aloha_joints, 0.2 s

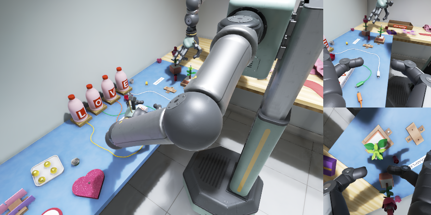R joints 112 40 -119 131 -70 5 131, 387 -183 963, -2 -2 -100, 68 74 -3, 34, tips 0 -27 129, 23 94 136, 0 25 130, -23 102 129. L joints 88 97 -127 107 -15 67 127, 349 319 994, 13 -98 -14, -99 -14 0, 46, tips 0 33 129, 23 -96 135, 0 -31 131, -23 -103 129. Torso joints 767. Base. Camera -28 801 1492, 42 -63 -65, -85 -52 -4
[1.534, 1.697, -2.218, 1.859, -0.256, 1.178, 2.212, 0.37, 0.000, 0.033, 0.129, 0.023, -0.096, 0.135, 0.000, -0.031, 0.131, -0.023, -0.103, 0.129, 1.955, 0.691, -2.071, 2.294, -1.217, 0.082, 2.282, 0.27, 0.000, -0.027, 0.129, 0.023, 0.094, 0.136, 0.000, 0.025, 0.130, -0.023, 0.102, 0.129, 0.767, 0.000, 0.000, 0.000]

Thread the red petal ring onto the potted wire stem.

[1.534, 1.696, -2.219, 1.858, -0.255, 1.177, 2.213, 0.37, 0.000, 0.033, 0.130, 0.023, -0.100, 0.131, 0.000, -0.031, 0.131, -0.023, -0.103, 0.129, 1.970, 0.692, -2.064, 2.297, -1.224, 0.102, 2.286, 0.27, 0.000, -0.027, 0.129, 0.023, 0.099, 0.132, 0.000, 0.025, 0.131, -0.023, 0.102, 0.129, 0.767, 0.000, 0.000, 0.000]
